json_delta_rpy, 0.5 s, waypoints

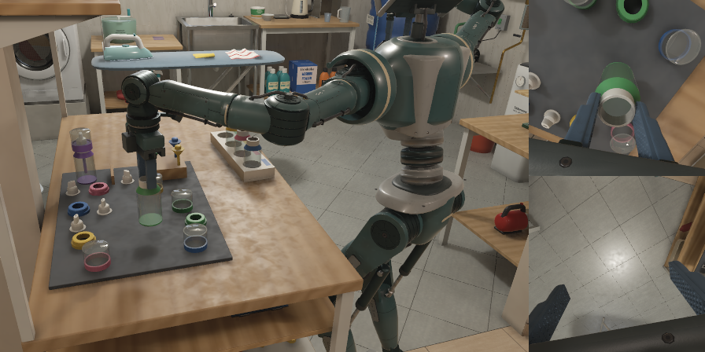R 346 -436 350, 0 0 -100, 0 100 0, 110. L 247 689 161, 2 0 -100, -98 19 -2, 37. Base. Camera -602 1170 639, 64 -63 -44, -69 -72 3

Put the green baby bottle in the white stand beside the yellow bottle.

{"right": {"position": {"x": 0.0, "y": -0.1, "z": -0.2}}, "left": {"position": {"x": 60.8, "y": -93.5, "z": 34.0}, "rotation": {"roll": -0.1, "pitch": 0.1, "yaw": 0.0}, "grip": 0.24}}
